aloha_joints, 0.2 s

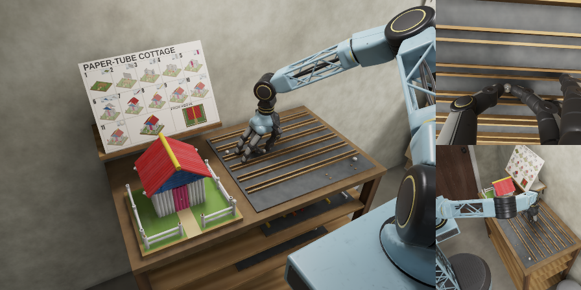R joints 47 74 56 94 -73 57 -50, 758 -133 41, 0 0 -100, 7 100 0, 11, tips 0 -20 176, 30 104 172, 0 14 177, -30 103 173. Torso joints 604. Base. Camera -77 489 870, 70 -35 -62, -47 -88 -3
[0.825, 1.289, 0.985, 1.633, -1.273, 0.989, -0.872, 0.07, 0.000, -0.020, 0.176, 0.030, 0.104, 0.172, 0.000, 0.014, 0.177, -0.030, 0.103, 0.173, 0.604, 0.000, 0.000, 0.000]

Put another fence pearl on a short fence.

[0.840, 1.246, 1.004, 1.729, -1.284, 0.982, -0.799, 0.00, 0.000, -0.013, 0.174, 0.030, 0.100, 0.175, 0.000, 0.005, 0.174, -0.030, 0.101, 0.174, 0.605, 0.000, 0.000, -0.001]
